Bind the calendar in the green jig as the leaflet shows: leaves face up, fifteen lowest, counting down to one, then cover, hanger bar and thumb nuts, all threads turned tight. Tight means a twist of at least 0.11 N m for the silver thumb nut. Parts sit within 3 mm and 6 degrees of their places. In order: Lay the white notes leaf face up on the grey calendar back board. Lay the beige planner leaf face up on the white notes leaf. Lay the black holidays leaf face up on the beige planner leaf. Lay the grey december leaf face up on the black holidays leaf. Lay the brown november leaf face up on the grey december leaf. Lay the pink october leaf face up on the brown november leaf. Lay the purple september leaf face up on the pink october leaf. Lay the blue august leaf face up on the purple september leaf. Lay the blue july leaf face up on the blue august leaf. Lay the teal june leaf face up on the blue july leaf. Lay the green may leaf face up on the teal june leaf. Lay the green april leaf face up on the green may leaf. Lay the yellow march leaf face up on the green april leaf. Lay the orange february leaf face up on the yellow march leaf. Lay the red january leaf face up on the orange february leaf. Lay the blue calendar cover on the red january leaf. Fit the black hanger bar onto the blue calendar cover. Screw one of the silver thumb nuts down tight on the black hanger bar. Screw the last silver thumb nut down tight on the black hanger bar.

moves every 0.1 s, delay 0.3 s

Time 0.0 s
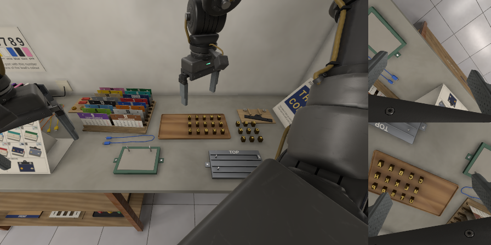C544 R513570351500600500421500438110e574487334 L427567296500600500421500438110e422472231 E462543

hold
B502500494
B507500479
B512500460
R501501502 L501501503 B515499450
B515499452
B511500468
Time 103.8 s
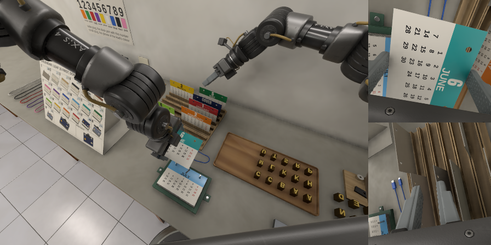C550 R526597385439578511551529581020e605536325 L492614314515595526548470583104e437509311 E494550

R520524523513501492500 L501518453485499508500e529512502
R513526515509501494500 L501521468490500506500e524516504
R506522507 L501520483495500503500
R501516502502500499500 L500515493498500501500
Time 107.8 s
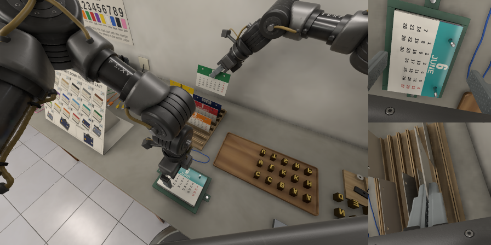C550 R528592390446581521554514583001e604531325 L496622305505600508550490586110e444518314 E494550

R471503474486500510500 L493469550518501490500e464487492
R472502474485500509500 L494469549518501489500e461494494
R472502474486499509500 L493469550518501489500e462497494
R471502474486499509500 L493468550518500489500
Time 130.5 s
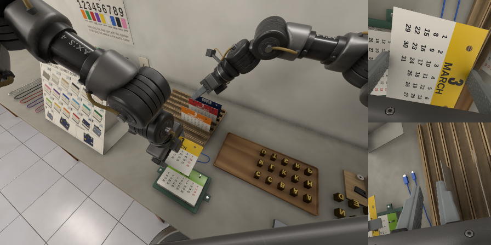C550 R512598362442580516553522582020e607539324 L493615308512597520549476584104e440511311 E494550

R502525499506500496500 L501521476492500504500e517519506
R501520500 L501518490
R500513500 L500512497
R499505500 L500505499500500500500
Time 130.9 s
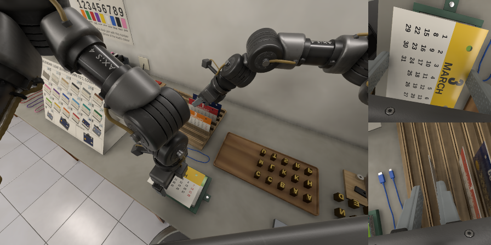C550 R513607362451582530555501584020e606541326 L493622290501600502550497587104e450516313 E494550

hold
L500500499
hold
hold
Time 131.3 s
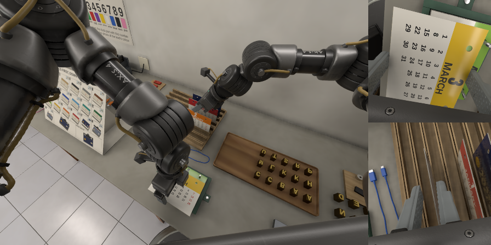C550 R513611361452582531555500584020e605543325 L493626288500600500550500587104e452519313 E494550

R500508501 L504502509
R500516501499500501500 L508504518
R501525501 L510506523499500501500
R501527502 L509506521
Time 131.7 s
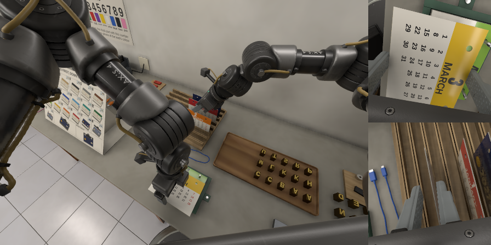C550 R513611361452582531555500584020e605543326 L493626288500600500550500587104e451520314 E494550

R500524501 L506506514
R500518499 L503506507
R499510499 L501507502
R500505499500501500480 L500507500
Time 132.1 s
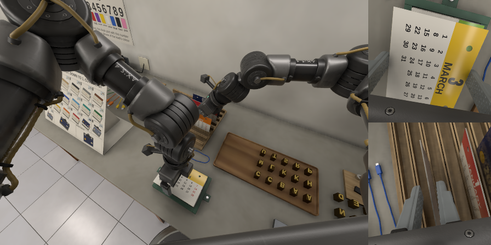C550 R513621362451582530555502584020e605550326 L497629297499600499550502587104e451522315 E494550

R500502500 L500507500
L500507500
R500501500 L500511500
L500513500
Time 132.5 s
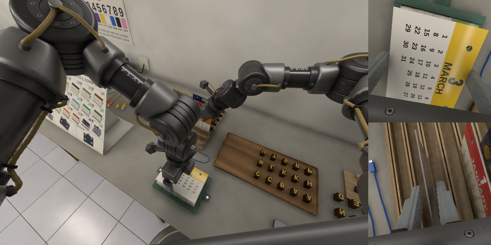C550 R513625362451582531555502583020e605552326 L497631298499600499550501587104e452525316 E494550

L500511500
L500505500500500500510
hold
hold
